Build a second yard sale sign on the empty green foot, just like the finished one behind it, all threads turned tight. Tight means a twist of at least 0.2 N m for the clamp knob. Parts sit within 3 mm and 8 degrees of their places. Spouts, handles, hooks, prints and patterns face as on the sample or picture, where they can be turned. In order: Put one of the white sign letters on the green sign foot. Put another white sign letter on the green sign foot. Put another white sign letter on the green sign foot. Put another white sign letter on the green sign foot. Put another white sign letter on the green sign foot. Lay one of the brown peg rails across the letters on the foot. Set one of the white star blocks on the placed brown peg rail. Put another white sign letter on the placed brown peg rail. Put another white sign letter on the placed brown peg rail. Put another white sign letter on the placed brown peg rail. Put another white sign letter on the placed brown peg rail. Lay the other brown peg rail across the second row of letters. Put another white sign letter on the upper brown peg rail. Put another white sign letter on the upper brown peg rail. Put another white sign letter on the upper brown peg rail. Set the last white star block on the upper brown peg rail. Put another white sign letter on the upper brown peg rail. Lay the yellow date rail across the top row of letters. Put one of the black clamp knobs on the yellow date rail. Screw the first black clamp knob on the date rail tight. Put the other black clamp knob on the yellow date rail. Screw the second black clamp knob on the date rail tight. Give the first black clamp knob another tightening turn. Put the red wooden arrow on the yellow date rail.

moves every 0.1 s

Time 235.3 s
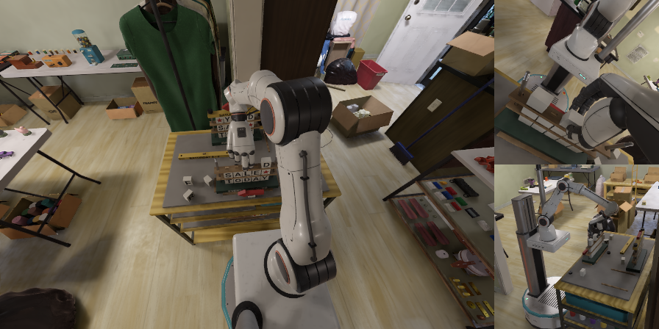C552 R499646370500600498511498401026t521543676i533591678m509591678r485561579l469560572e520541315 E494553

Rt500494500i500505500m500504500r500498505l501498504
Ri500504500m500504500l500498504
Rr500498510l501497508
R501497499t501497500i500502500m500503500r500499507l500499505
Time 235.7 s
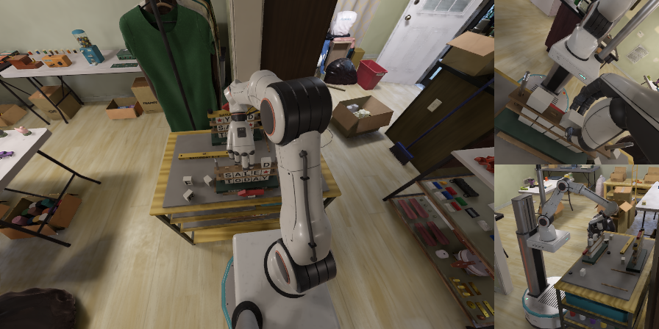C552 R499646370500600498511498401035t521538676i533595678m509595678r485559584l469558576e520541315 E494553

R500489499t501493500i500507500m500508500l501500505
R499479500500499500500t501487500i500513500m500513500r500500503l501500502
R497468500500494500500t500487500i500512500m500512500r500500503l501500502
R493460499500489500500r500500503l501500502
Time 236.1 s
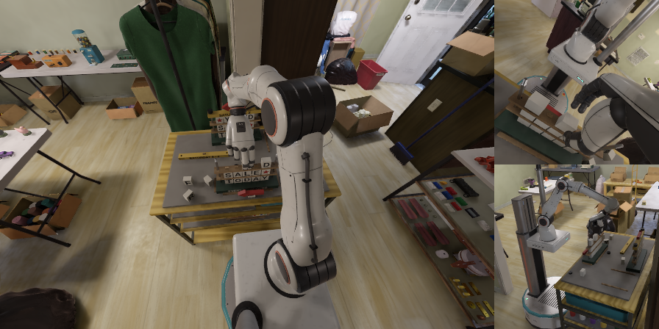C552 R498637370500600498515498401059t522527676i533607678m509607678r486558591l469556582e520539312 E494553

R489463499500486501500l500500502
R487472499500484501500r500499502
R487481499499482500500l501499501
R487486498499481500500l501499501
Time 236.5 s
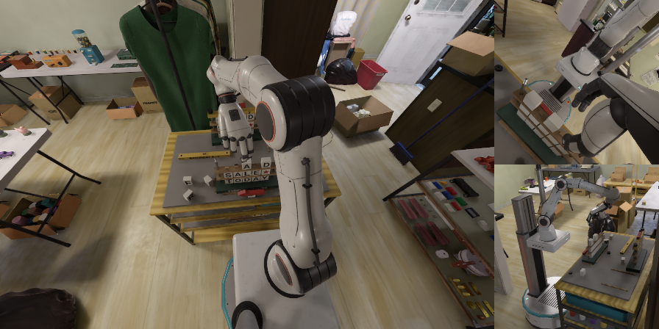C552 R493624370499600498538498407065t521523676i533609678m509610678r486557594l469556584e518538309 E494553

R487491498499481501500
R487493497499482501500
R487494497499482501500
R487496496499482501500
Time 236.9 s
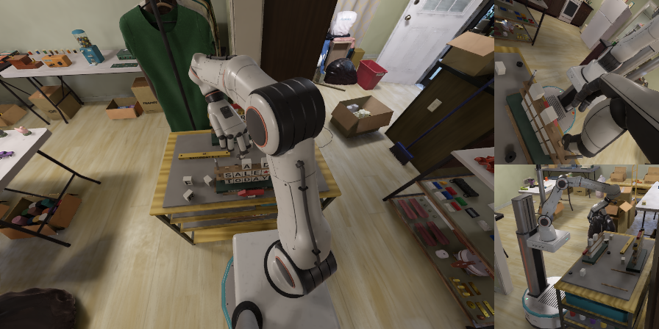C552 R487621369498600496562498422065t521523676i533609678m509610678r486557594l470555584e514538307 E494553

R487497495499482501500
R488497494500482501500
R488498494500483501500
R488498494499483500500
